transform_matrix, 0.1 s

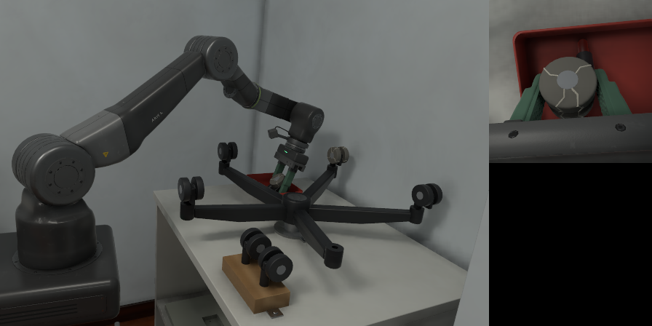R 657 228 35, -33 -1 -94, -4 100 0, 51. Base. Camera 129 -817 451, 35 89 -29, 94 -35 7
matrix: -0.942 -0.040 -0.335 0.657 -0.038 0.999 -0.011 0.228 0.335 0.003 -0.942 0.035; gripper: 0.051
base: 0.000 0.000 0.000

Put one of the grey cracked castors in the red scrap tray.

matrix: -0.942 -0.040 -0.335 0.657 -0.038 0.999 -0.012 0.228 0.335 0.002 -0.942 0.034; gripper: 0.061
base: 0.000 0.000 0.001
